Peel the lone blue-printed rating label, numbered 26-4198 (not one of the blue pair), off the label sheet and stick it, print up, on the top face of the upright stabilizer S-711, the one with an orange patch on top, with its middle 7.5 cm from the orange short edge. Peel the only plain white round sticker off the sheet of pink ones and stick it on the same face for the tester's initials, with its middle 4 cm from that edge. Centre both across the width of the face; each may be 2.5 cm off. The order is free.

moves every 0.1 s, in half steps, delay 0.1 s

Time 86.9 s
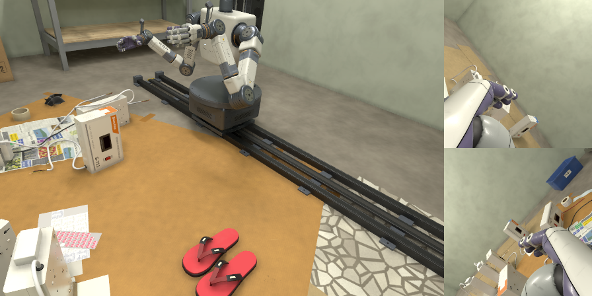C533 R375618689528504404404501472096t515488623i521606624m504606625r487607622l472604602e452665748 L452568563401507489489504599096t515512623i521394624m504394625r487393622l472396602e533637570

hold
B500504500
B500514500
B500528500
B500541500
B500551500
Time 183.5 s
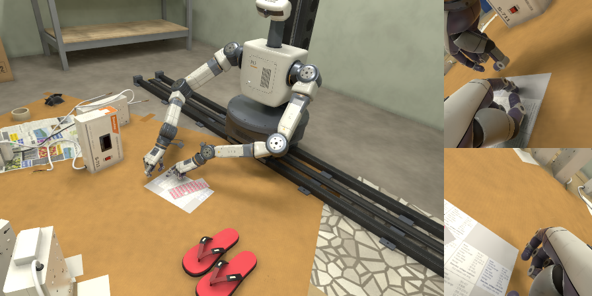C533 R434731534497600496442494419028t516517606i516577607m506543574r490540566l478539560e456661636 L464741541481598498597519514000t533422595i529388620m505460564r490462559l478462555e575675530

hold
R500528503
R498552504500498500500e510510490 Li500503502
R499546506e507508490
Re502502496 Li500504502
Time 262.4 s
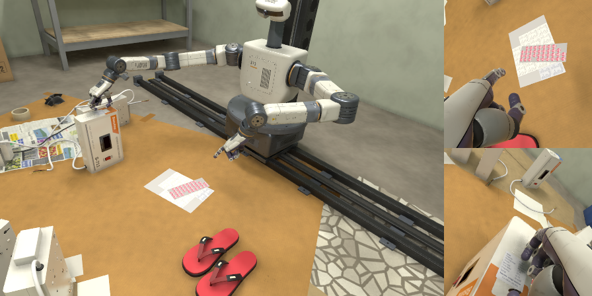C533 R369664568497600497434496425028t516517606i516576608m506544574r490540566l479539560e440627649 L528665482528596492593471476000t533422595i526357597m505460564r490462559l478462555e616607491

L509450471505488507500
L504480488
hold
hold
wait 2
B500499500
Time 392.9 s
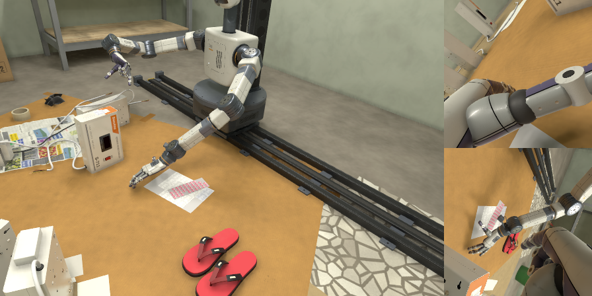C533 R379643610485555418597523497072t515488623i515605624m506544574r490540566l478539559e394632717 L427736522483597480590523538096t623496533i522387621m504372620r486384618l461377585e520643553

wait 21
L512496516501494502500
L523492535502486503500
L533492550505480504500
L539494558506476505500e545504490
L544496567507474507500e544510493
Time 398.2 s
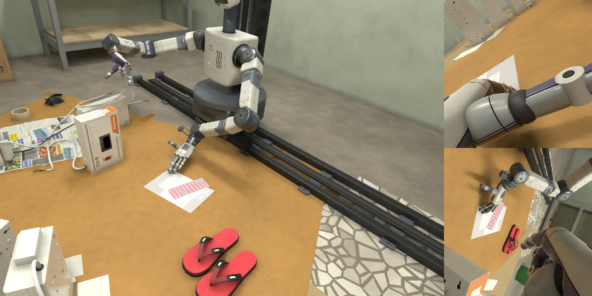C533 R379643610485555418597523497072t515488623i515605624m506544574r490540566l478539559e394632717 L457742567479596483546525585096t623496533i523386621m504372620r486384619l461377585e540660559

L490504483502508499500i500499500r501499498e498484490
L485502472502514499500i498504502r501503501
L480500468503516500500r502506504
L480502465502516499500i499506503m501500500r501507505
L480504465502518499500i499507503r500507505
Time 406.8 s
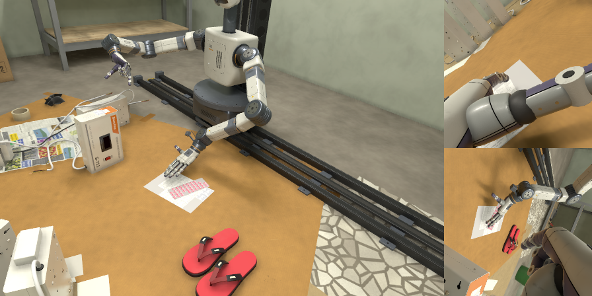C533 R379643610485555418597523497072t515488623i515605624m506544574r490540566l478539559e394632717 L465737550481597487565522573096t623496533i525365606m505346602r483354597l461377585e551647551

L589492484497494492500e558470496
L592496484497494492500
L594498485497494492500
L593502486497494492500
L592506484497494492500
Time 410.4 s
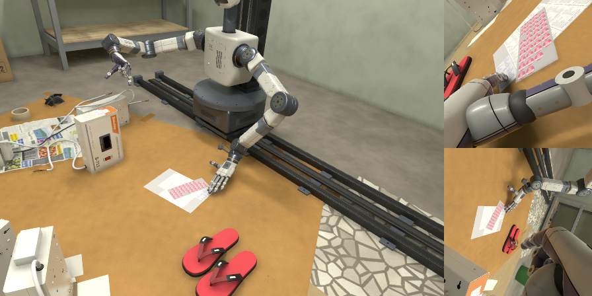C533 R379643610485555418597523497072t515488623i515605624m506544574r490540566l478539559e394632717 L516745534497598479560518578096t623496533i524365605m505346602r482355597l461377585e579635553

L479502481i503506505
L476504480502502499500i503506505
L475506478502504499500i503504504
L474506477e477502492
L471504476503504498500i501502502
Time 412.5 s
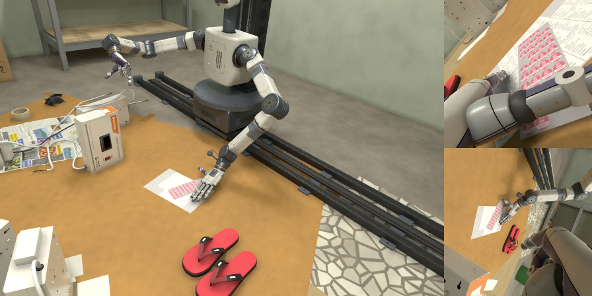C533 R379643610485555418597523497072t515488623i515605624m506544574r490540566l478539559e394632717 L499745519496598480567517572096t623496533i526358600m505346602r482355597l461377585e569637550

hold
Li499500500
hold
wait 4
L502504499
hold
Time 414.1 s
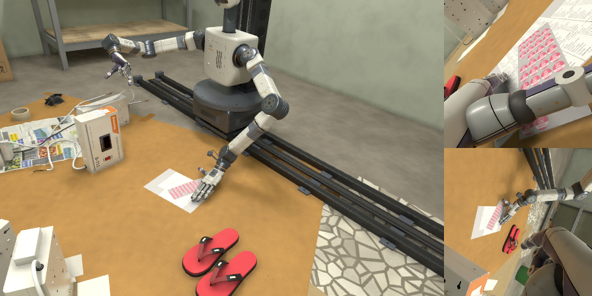C533 R379643610485555418597523497072t515488623i515605624m506544574r490540566l478539559e394632717 L499746519495598480567518572096t623496533i524362603m505346602r482355597l461377585e569638550

L494504495
L494504495
L492504496
L491502494
L489502495
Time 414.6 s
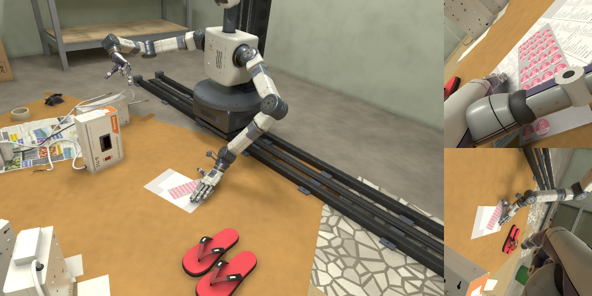C533 R379643610485555418597523497072t515488623i515605624m506544574r490540566l478539559e394632717 L498746518495598479567518572096t623496533i524362603m505346602r482355597l461377585e568638550

L488504494
L487504492
L487504492
L487502492
L488504494
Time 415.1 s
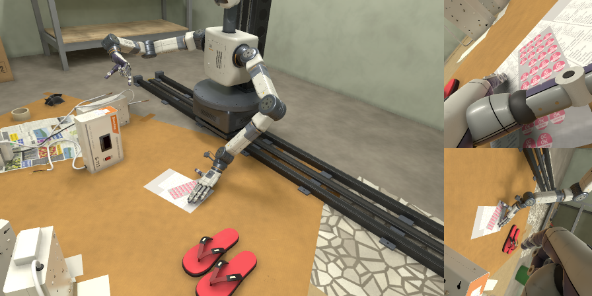C533 R379643610485555418597523497072t515488623i515605624m506544574r490540566l478539559e394632717 L495746516495598480567518572096t623496533i523362603m505346602r482355597l461377585e566639550

L492504496
L496504498
hold
hold
hold
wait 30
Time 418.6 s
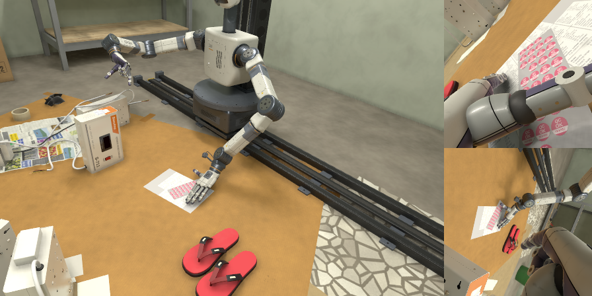C533 R379643610485555418597523497072t515488623i515605624m506544574r490540566l478539559e394632717 L493746515495598479567518572096t623496533i523362603m505346602r482355597l461377585e565640550

L502482503e503480493
L506464505499502496500
L514456500492508486500
L522468497485516479500
L526472492482520474500
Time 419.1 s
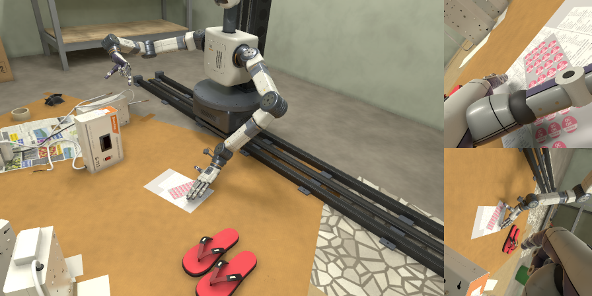C533 R379643610485555418597523497072t515488623i515605624m506544574r490540566l478539559e394632717 L495739515500597476570517569096t623496533i524364605m505346602r482355597l461377585e567635549

L527476493480522472500
L529476492479520473500
L528478495479522473500
L527476493479520473500
L525476494480520472500
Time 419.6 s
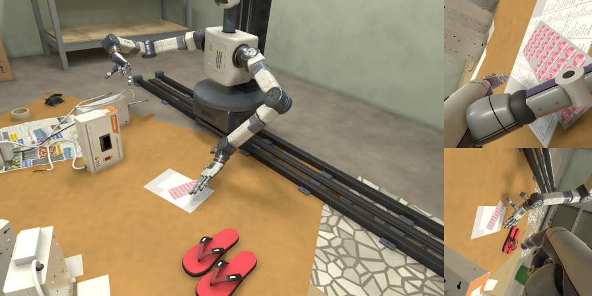C533 R379643610485555418597523497072t515488623i515605624m506544574r490540566l478539559e394632717 L503733513516589458585509552096t623496533i524364605m505346602r482355597l461377585e570629548

L525476494480520472500e506482498
L527478493479522473500e509480499
L524478495479522473500
L525478497480522472500
L522476497480522472500
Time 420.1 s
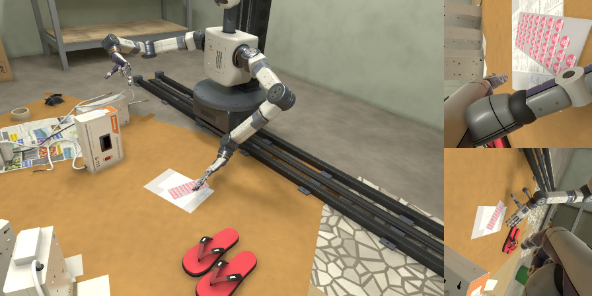C533 R379643610485555418597523497072t515488623i515605624m506544574r490540566l478539559e394632717 L510726511526574439594495535096t623496533i524364605m505346602r482355597l461377585e573625548

L523478498479522473500e522494507
L520478498479520473500e520500508
L522478499479520473500e519494506
L517478500479522473500
L517478500479522473500
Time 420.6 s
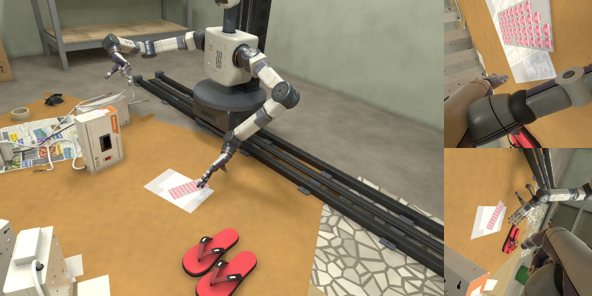C533 R379643610485555418597523497072t515488623i515605624m506544574r490540566l478539559e394632717 L516719510529555421596477519096t623496533i524364605m505346602r482355597l461377585e578623550

L516480501482522474500
L514480502482522474500e521500509
L513480501479522473500e519502509
L512480504479522473500e516494506
L508480504480524475500
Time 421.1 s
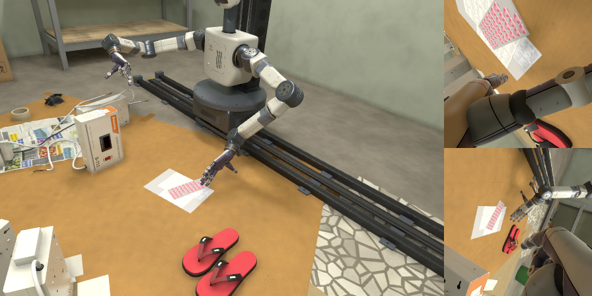C533 R379643610485555418597523497072t515488623i515605624m506544574r490540566l478539559e394632717 L519714510523535409591459507096t623496533i524364605m505346602r482355597l461377585e582622551

L508482504480522475500
L507484507480522475500
L506486508479524473500
L503486508479524473500
L503488508480522475500
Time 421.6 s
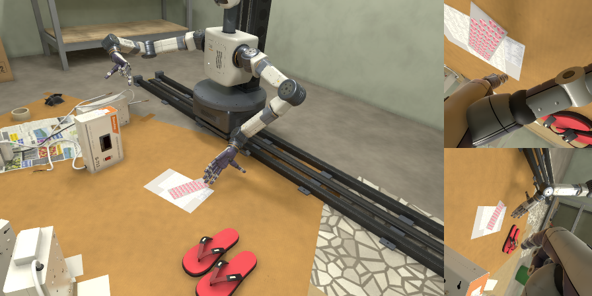C533 R379643610485555418597523497072t515488623i515605624m506544574r490540566l478539559e394632717 L520708511507512401578438498096t623496533i524364605m505346602r482355597l461377585e585621553

L501488509480522475500
L500490510480524475500
L496490512480524475500
L496492512480524475500
L495494513480524475500
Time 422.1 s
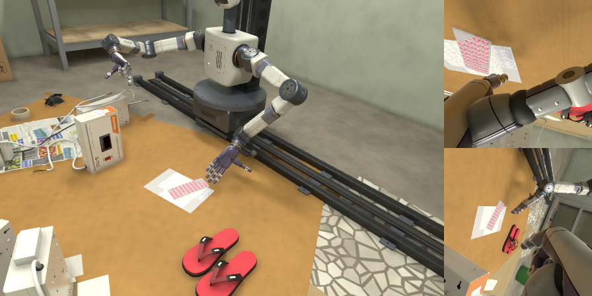C533 R379643610485555418597523497072t515488623i515605624m506544574r490540566l478539559e394632717 L519704514487495401562421496096t623496533i524364605m505346602r482355597l461377585e587620553

L493498515480524475500e509506506
L492498516480524475500
L493502515480524475500
L490502514478524476500
L490504517478524476500
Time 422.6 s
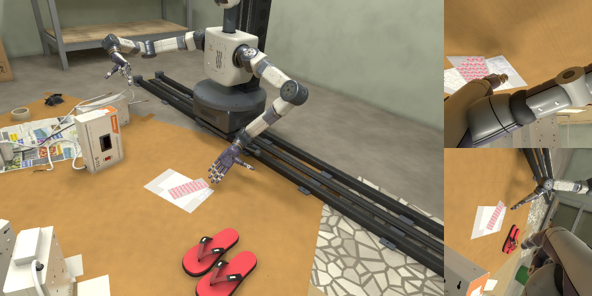C533 R379643610485555418597523497072t515488623i515605624m506544574r490540566l478539559e394632717 L516704518464484408542409500096t623496533i524364605m505346602r482355597l461377585e588621554

L488508518480524475500
L488512518481522477500
L490520514485518482500
L495524511488514486500
L497524507
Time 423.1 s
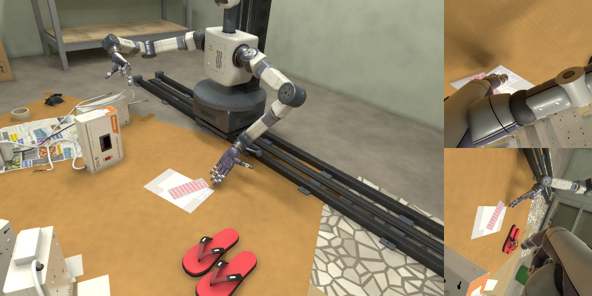C533 R379643610485555418597523497072t515488623i515605624m506544574r490540566l478539559e394632717 L513707522444478420524403509096t623496533i524364605m505346602r482355597l461377585e586624553

L500522503
L500516500
L500512500
L500508500
L500508500
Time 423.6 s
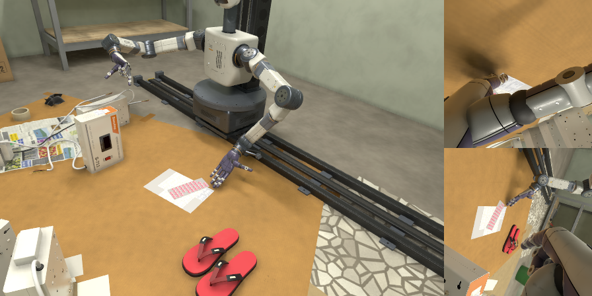C533 R379643610485555418597523497072t515488623i515605624m506544574r490540566l478539559e394632717 L513711523442478421523403510096t623496533i524364605m505347603r482355597l461377585e583627552

Lm500497496
Lm500495492
Lm500495492
Lm500495492
Lm500493491
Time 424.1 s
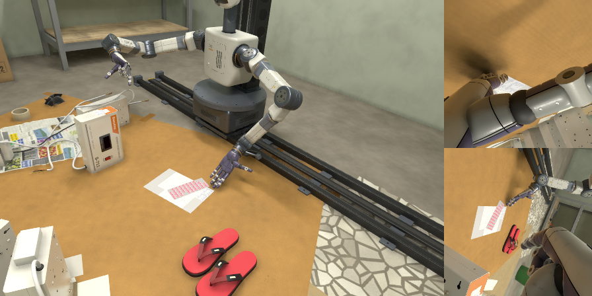C533 R379643610485555418597523497072t515488623i515605624m506544574r490540566l478539559e394632717 L513711523443478421523403510096t623496533i524364605m504348602r482355597l461377585e582627552

Lm500494494
Lm500499500
Lm501501502
L496504498m501500501
L494502495m501500501
L491500491m500497497
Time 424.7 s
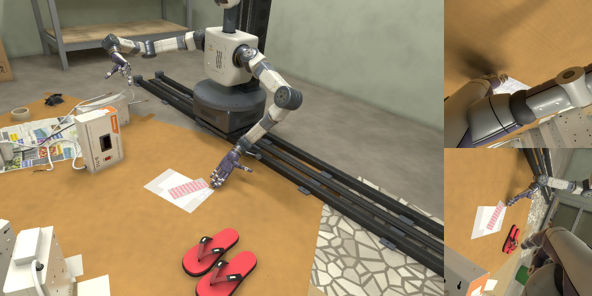C533 R379643610485555418597523497072t515488623i515605624m506544574r490540566l478539559e394632717 L513712523442478421523403510096t623496533i524364605m505349605r482355597l461377585e582627552

L491500491m500495494
L490500493500502500500m499494492
L490502493
L490502493m498495492
L488502494498500501500m498495492
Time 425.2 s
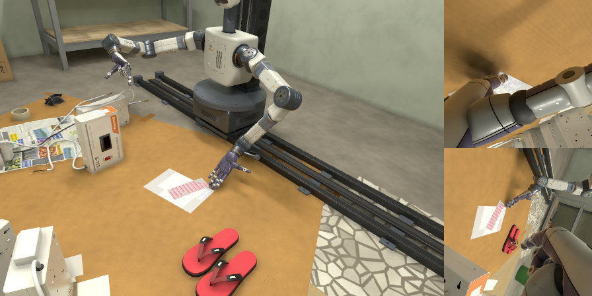C533 R379643610485555418597523497072t515488623i515605624m506544574r490540566l478539559e394632717 L510711521442479422523403510096t623496533i524364605m505348603r482355597l461377585e581627552

L488502494m498494491
L489502491m499493491
L488502489m499497497
L485504489498502501500m501502504
L481504487m502505508
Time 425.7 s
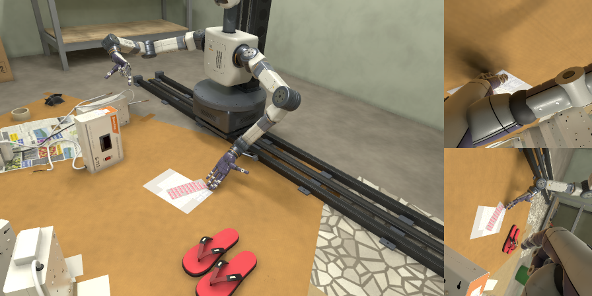C533 R379643610485555418597523497072t515488623i515605624m506544574r490540566l478539559e394632717 L508711519442478422523403510096t623496533i524364605m503347601r482355597l461377585e580628551

L478502483m503506507
L476500480498502501500m503502503
L473500480m500497496
L472500478500502500500m499495494
L469500478500502500500m498495494
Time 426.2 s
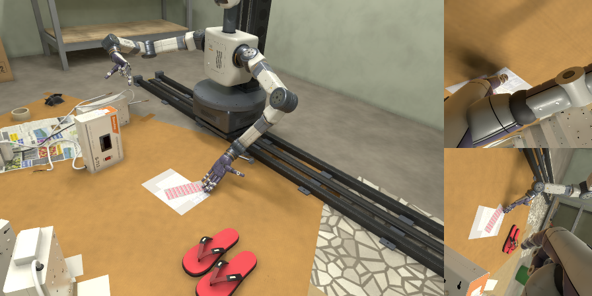C533 R379643610485555418597523497072t515488623i515605624m506544574r490540566l478539559e394632717 L502712514441477423524403511096t623496533i524364605m506350607r482355597l461377585e577630550

L470500475m499494493
L471500476498502501500m499494492
L472502478m499494492
L476504483500502500500m499494492
L480502485500502500500
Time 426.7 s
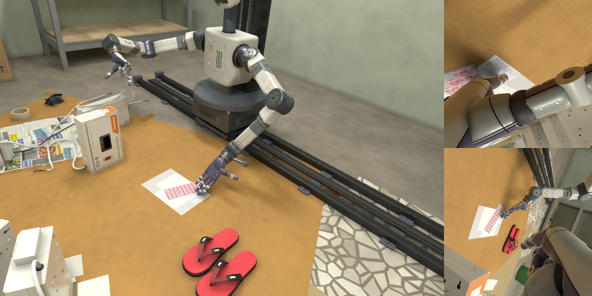C533 R379643610485555418597523497072t515488623i515605624m506544574r490540566l478539559e394632717 L495711508439476424525404511096t623496533i524364605m504348604r482355597l461377585e572631549

L486504490m500494492
hold
Lm501494492
hold
hold
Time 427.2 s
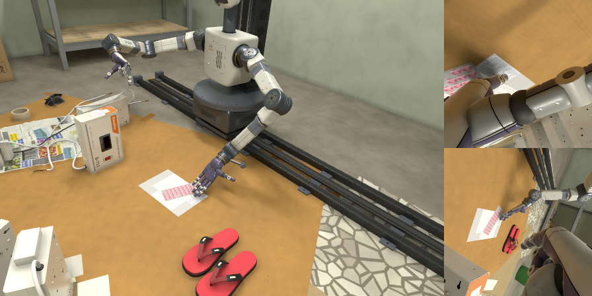C533 R379643610485554418597523497072t515488623i515605624m506544574r490540566l478539559e394632717 L492711506439476425525404510096t623496533i524364605m505347603r482355597l461377585e571631549

L500506500
hold
hold
L500506500
Lm499495492
hold
hold
hold
hold
Lm500494492
hold
Lm501494492
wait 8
Lm500494492
hold
hold
Lm499495492
hold
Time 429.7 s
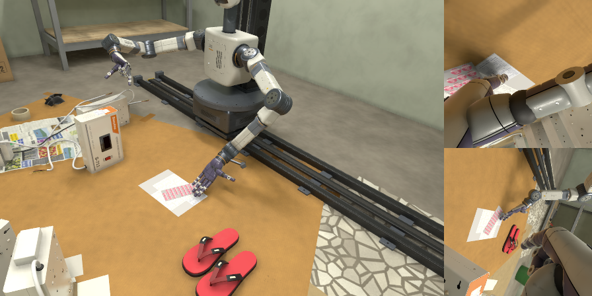C533 R379643610485554418597523497072t515488623i515605624m506544574r490540566l478539559e394632717 L492711506439477425524404510096t623496533i524364605m504347603r482355597l461377585e571631549

hold
Lm500494492
Lm500494493
Lm501496496
Lm501498499
Lm501499500
Lm501498498
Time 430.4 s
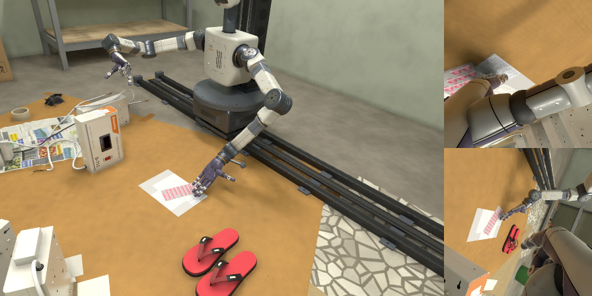C533 R379643610485554418597523497072t515488623i515605624m506544574r490540566l478539559e394632717 L492711506439477425524404510096t623496533i524364605m504347603r482355597l461377585e571631549

Lm501497496
Lm500494492
Lm500494492
hold
Lm500494492
hold
L497504500
L496504498
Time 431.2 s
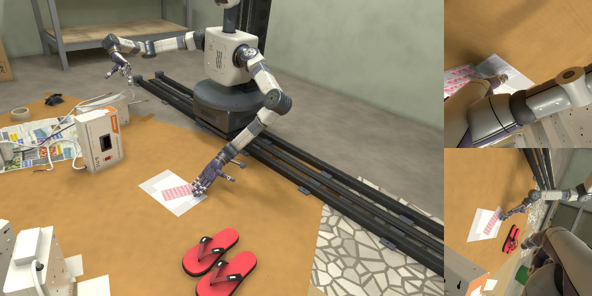C533 R379643610485554418597523497072t515488623i515605624m506544574r490540566l478539559e394632717 L491711506439476425525404510096t623496533i524364605m504347603r482355597l461377585e571631549

L494504495
L491506494m500494492
L487506492498502501500
L486506490m499495492
L482506485
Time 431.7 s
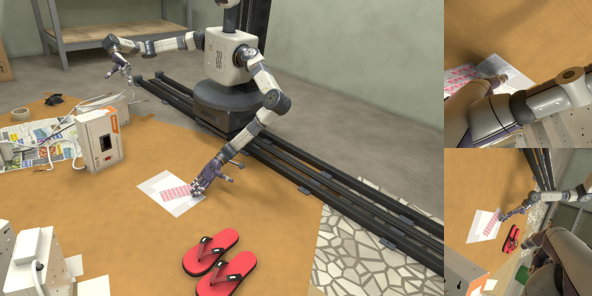C533 R379643610485554418597523497072t515488623i515605624m506544574r490540566l478539559e394632717 L489711504438476425525404510096t623496533i524364605m505347603r482355597l461377585e570632549

L480506485m498495492
L476504483
L475504481497502502500m499494493
L472506481m500497497
L472506481498502501500m501500502
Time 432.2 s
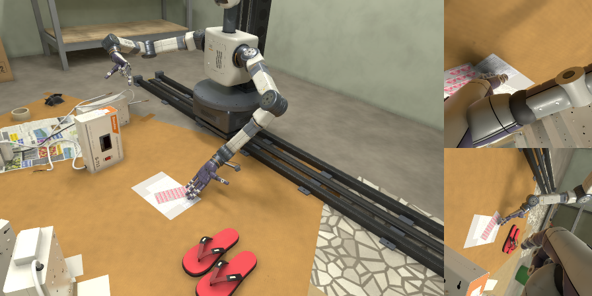C533 R379643610485555418597523497072t515488623i515605624m506544574r490540566l478539559e394632717 L484711500437475426525404511096t623496533i524364605m503346600r482355597l461377585e566633548

L471506479m502502504
L471504479498502501500m503501502
L471504479m503500499
L472502478498502501500m502494492
L472502478m499494492
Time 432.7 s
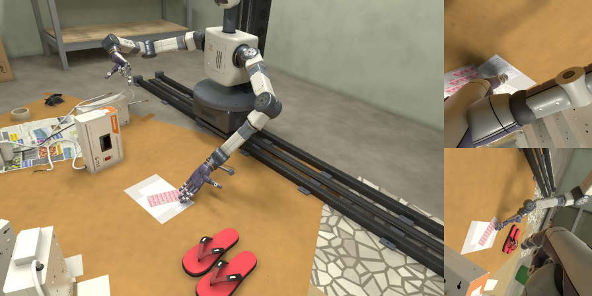C533 R379643610485555418597523497072t515488623i515605624m506544574r490540566l478539559e394632717 L476712495436474427526404511096t623496533i524364605m507349606r482355597l461377585e560635547

L473500480m497494492
L476504483500502500500m495494492e474506498
L478504483m493494492e474504498
L481504487
L484504492
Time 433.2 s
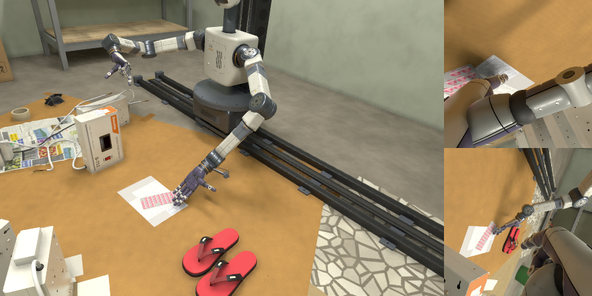C533 R379643610485555418597523497072t515488623i515605624m506544574r490540566l478539559e394632717 L470711489436474428527404511096t623496533i524364605m502347603r482355597l461377585e555637547

L488506496m501495492
L490506497498502501500m505495492
Lm508495492
Lm510494492
Lm510495492
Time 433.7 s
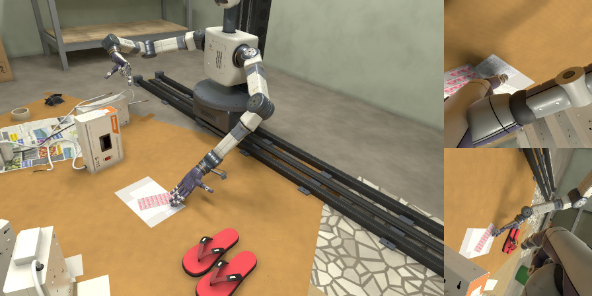C533 R379643610485554418597523497072t515488623i515605624m506544574r490540566l478539559e394632717 L468711488435474429527404511096t623496533i524364605m504347603r482355597l461377585e552637547

hold
Lm506495492
Lm502494492
Lm499494492
Lm496494492
Lm494495492
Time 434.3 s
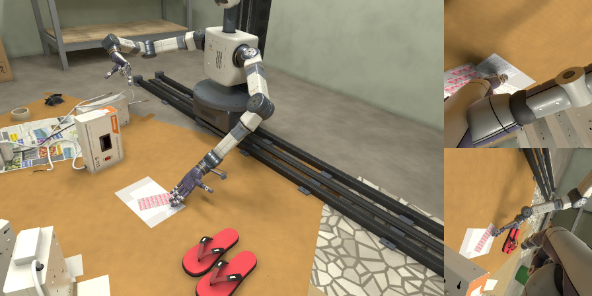C533 R379643610485554418597523497072t515488623i515605624m506544574r490540566l478539559e394632717 L468711488435473429528404510096t623496533i524364605m507346602r482355597l461377585e552638547

Lm493495492
hold
Lm496496493
Lm499496494
L500504503501500502500m501495495
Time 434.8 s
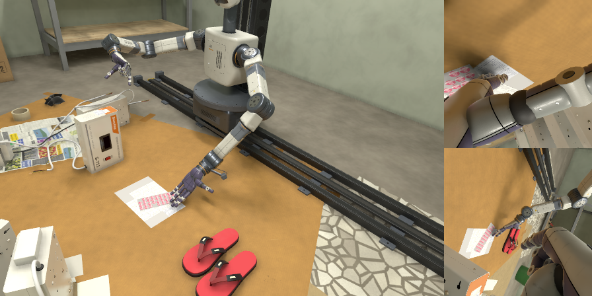C533 R379643610485554418597523497072t515488623i515605624m506544574r490540566l478539559e394632717 L468711488435473429527404511096t623496533i524364605m502347601r482355597l461377585e552638547

L502500503m503501502
L503498505m504503505
L506490505m504502503
L509480506m501500500
L515478511498498497500m498499498
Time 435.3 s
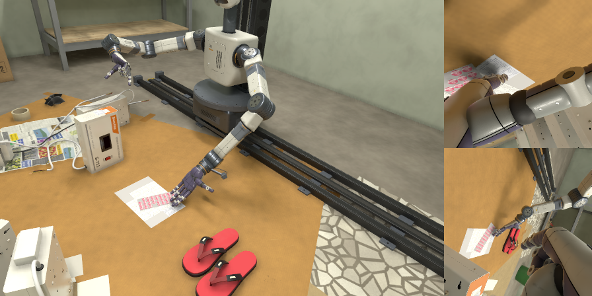C533 R379643610485555418597523497072t515488623i515605624m506544574r490540566l478539559e394632717 L469710489435474429527404511096t623496533i524364605m507348604r482355597l461377585e553637547

L523482518498498494500
L530486525497498492500
L532490529494498492500m499499499
L530496528494498492500
L526500523497498492500
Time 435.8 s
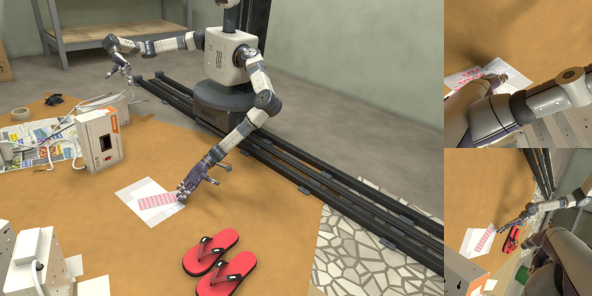C533 R379643610485555418597523497072t515488623i515605624m506544574r490540566l478539559e394632717 L475706494435475428522403513096t623496533i524364605m505347602r482355597l461377585e560632547

L516502513
hold
L501500502
hold
hold
hold
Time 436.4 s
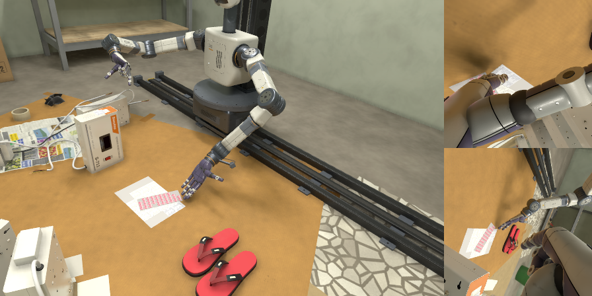C533 R379643610485555418597523497072t515488623i515605624m506544574r490540566l478539559e394632717 L478706497435477428519403515096t623496533i524364605m504346602r482355597l461377585e563631547

L498500501 B500501500
L495500503 B500502500
L495500506 B500503500
L493500507 B500505500
L491500509 B499506500
L488502511 B499507500
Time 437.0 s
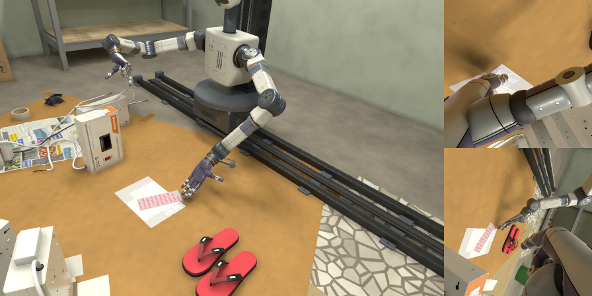C533 R380643608485555418597523497072t515488623i515605624m506544574r490540566l478539559e395632716 L478706497435477428519403515096t623496533i524364605m504346602r482355597l461377585e564631546

L488500514e486500498 B500508500
L487502516 B500510500
L485498518 B499511500
L484502519 B499511500
L482500520 B499512500
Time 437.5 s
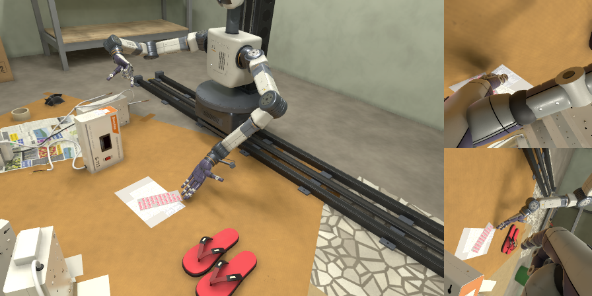C533 R383643605485555418597523497072t515488623i515605624m506544574r490540566l478539559e398632713 L478706497435476428519403515096t623496533i524364605m504346602r482355597l461377585e564631542

L481500521 B499513500
L481500521 B499514500
L479502522 B499515500
L478500525 B499515500
L477500526 B499516500
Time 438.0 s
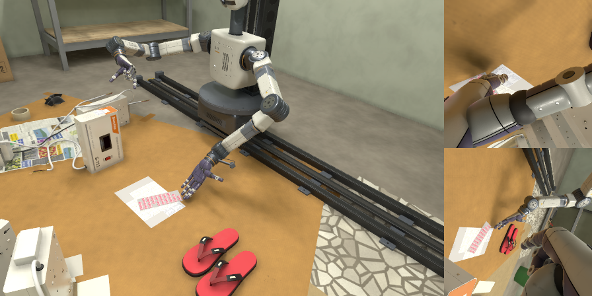C533 R388643599485555418597523497072t515488623i515605624m506544574r490540566l478539559e403632707 L478706497435476428519403515096t623496533i524364605m504346602r482355597l461377585e566633536

L477498526 B499516500
L476500525 B498517500
L475500527e472502498 B498517500
L475500527e473506500 B499517500
L475500527e474510501 B499517500
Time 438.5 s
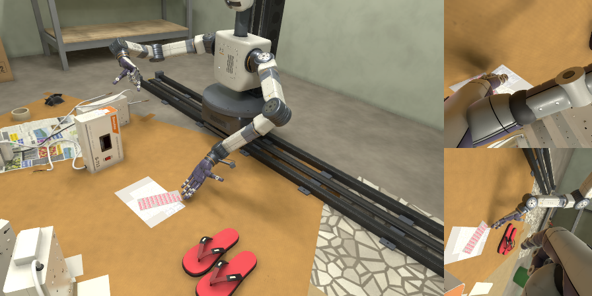C533 R394643593485555418597523497072t515488623i515605624m506544574r490540566l478539559e409632701 L478706497435477428519403515096t623496533i524364605m504346602r482355597l461377585e567634530

L477500526 B499517500
L475500527 B499517500
L477500526 B499516500
L477500526 B499516500
L478502525 B498516500
